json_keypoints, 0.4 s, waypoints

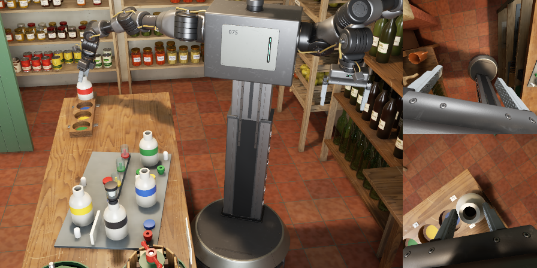R -172 -898 150, -1 -34 -94, -100 1 0, 53. L 430 344 504, 0 0 -100, 0 -100 0, 110. Base. Camera 1708 202 1187, -81 -20 -55, -24 97 1
{"right": {"points": [-171.5, -856.2, 262.8, -135.9, -898.0, 150.1, -208.4, -897.2, 150.2]}, "left": {"points": [429.8, 344.1, 623.6, 429.9, 279.1, 503.6, 429.9, 409.1, 503.5]}, "base": [0.0, 0.0, 0.000]}

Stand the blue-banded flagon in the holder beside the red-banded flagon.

{"right": {"points": [-162.6, -848.4, 293.8, -126.6, -889.6, 181.0, -199.1, -889.4, 181.1]}, "left": {"points": [429.7, 343.5, 623.8, 429.8, 278.5, 503.8, 429.8, 408.5, 503.8]}}
